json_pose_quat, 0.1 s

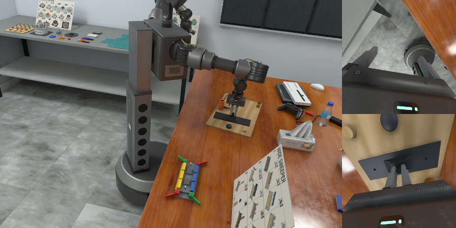R 415 -320 51, 0 0 -100, -75 66 0, 13. L 401 477 192, 0 0 -100, 0 -100 0, 110. Base. Camera -580 -1585 975, 35 78 -53, 93 -36 7
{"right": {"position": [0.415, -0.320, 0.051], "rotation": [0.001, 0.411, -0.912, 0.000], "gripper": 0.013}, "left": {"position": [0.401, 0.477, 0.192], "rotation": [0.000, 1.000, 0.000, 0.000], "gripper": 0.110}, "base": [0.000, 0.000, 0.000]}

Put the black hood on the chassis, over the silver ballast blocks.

{"right": {"position": [0.414, -0.323, 0.066], "rotation": [0.001, 0.407, -0.913, 0.000], "gripper": 0.000}}
